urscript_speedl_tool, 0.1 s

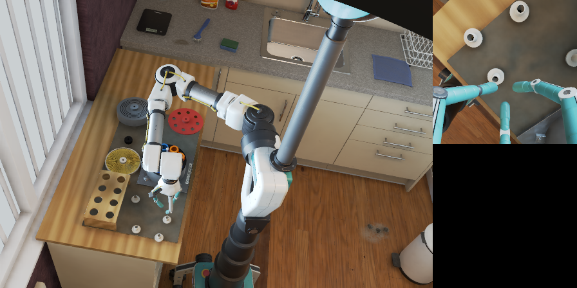R 25 1526 908, 0 100 1, -24 -1 97, 27, tips 0 -19 199, 17 10 199, -17 10 199. Base. Camera 1610, 11 77 63, 99 -14 0

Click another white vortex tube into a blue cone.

speedl(in_tool([0.005, -0.033, 0.018, 0.00, 0.00, 0.00]), a=5)
rq_move(216)
set_thumb([0.000, 0.000, 0.000])
set_index([0.000, 0.000, 0.000])
set_middle([0.000, 0.000, 0.000])
set_base([0.000, 0.000, 0.00])
